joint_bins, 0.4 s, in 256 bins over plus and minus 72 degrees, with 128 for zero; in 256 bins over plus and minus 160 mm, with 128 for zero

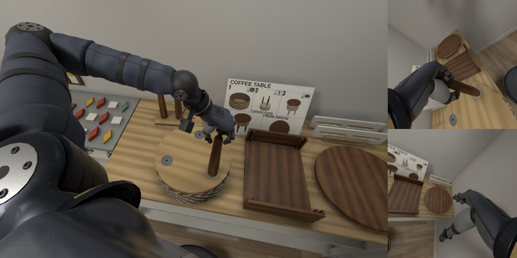R joints 108 72 -67 121 -93 97 -132, 442 -303 1450, 0 0 -100, 100 0 0, 96, tips 15 -12 123, 21 106 124, 4 106 125, -13 107 122, -28 104 102. L joints 97 69 -114 128 80 -38 3, 418 183 1167, 0 1 -100, -53 85 1, 19, tips 15 -23 124, 15 -70 125, 7 -44 73, -10 -40 66, -21 -39 59. Torso joints 937. Base. Head 37 52. Camera 110 45 1642, 49 37 -78, 60 -80 0

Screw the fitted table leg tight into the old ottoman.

127 128 129 128 128 128 128 255 128 128 128 128 128 128 128 128 128 128 128 128 128 128 128 93 124 163 144 71 88 218 50 128 128 128 128 128 128 128 128 129 128 128 128 128 128 128 129 128 128 128 128 128
